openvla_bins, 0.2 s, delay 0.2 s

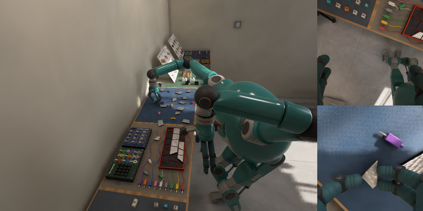R -28 -33 1531, 10 85 51, 74 28 -61, 20, tips 0 -20 130, 12 17 130, -12 17 130. L 162 174 692, 8 85 52, -9 -51 85, 126, tips 0 75 145, 12 -74 147, -12 -74 147. Base. Camera 786, -8 -85 -52

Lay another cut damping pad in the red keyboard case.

142 143 89 125 102 111 11 128 128 128 128 128 128 128 128 128 128 128 128 128 128 128 255 128 128 128 128 128 128 128 128 128 128 128 128
